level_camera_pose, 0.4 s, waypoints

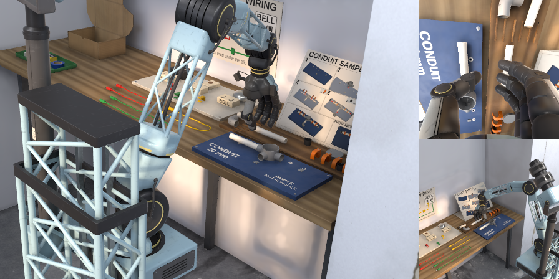R 207 809 1862, 7 99 13, 69 -14 71, 31, tips 0 -28 176, 30 26 178, 0 26 178, -30 26 178. Base. Camera 896, 2 43 90, 100 -5 0
R552702716507599513569486571031t500500500i500500500m500500500r500500500 B500500500

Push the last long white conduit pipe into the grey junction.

R564705724501600501569499573031t500499500i500499500
